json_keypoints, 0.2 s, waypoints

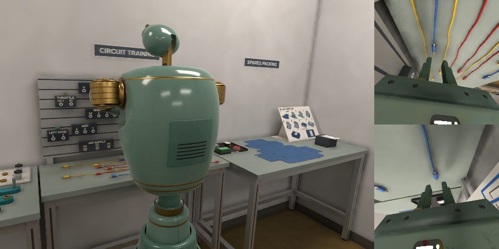R 515 -410 54, 1 -51 -86, 100 2 0, 26. L 498 40 60, 16 49 -86, -98 15 -10, 26. Base. Camera -887 467 523, 84 -51 -20, -51 -86 5
{"right": {"points": [513.4, -348.4, 156.6, 491.8, -410.5, 53.6, 537.6, -409.7, 53.7]}, "left": {"points": [479.2, -18.9, 163.3, 475.5, 43.1, 58.1, 520.8, 36.2, 62.5]}, "base": [0.0, 0.0, 0.000]}

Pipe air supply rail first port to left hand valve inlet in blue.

{"right": {"points": [512.7, -348.3, 156.5, 491.1, -410.4, 53.5, 536.9, -409.6, 53.6]}, "left": {"points": [480.2, -18.2, 163.7, 475.0, 43.4, 58.4, 520.4, 37.1, 62.5]}, "base": [0.2, 0.2, 0.000]}
